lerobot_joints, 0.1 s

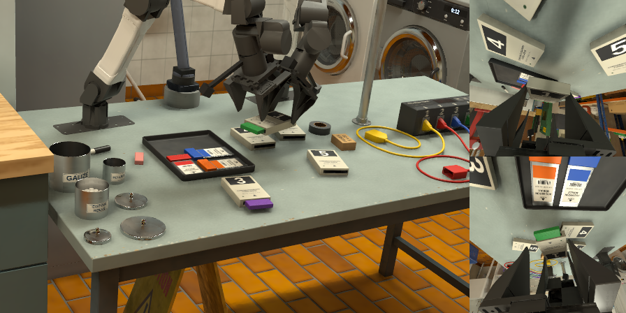R joints 25 26 70 76 65 -71, 416 -99 131, -6 44 -90, -99 -13 0, 72. L joints 33 18 93 42 62 -42, 392 25 97, 9 -60 -79, 99 15 -1, 70. Camera 1700 -1182 714, -71 59 -38, 60 79 10
{"right_j1.pos": 24.7, "right_j2.pos": 26.2, "right_j3.pos": 69.6, "right_j4.pos": 75.9, "right_j5.pos": 65.2, "right_j6.pos": -71.1, "right_grip.pos": 96, "left_j1.pos": 32.6, "left_j2.pos": 17.5, "left_j3.pos": 93.5, "left_j4.pos": 42.3, "left_j5.pos": 62.4, "left_j6.pos": -41.7, "left_grip.pos": 93}

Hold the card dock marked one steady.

{"right_j1.pos": 24.8, "right_j2.pos": 25.9, "right_j3.pos": 71.9, "right_j4.pos": 73.8, "right_j5.pos": 64.3, "right_j6.pos": -71.9, "right_grip.pos": 96, "left_j1.pos": 32.6, "left_j2.pos": 17.5, "left_j3.pos": 93.5, "left_j4.pos": 42.3, "left_j5.pos": 62.4, "left_j6.pos": -41.7, "left_grip.pos": 80}
